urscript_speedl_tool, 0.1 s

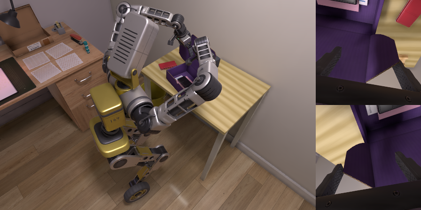R 263 746 843, 33 93 16, -45 0 89, 100. L 163 746 1043, 33 93 16, -45 0 89, 100. Base. Camera 940, -1 77 63, 100 1 0

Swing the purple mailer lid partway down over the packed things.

speedl(in_tool([-0.008, -0.009, 0.003, -0.12, 0.00, -0.33]), a=5) # right
rq_move(22) # right
speedl(in_tool([-0.002, 0.016, 0.001, 0.13, -0.01, 0.32]), a=5) # left
rq_move(22) # left
set_base([0.000, 0.000, 0.00])
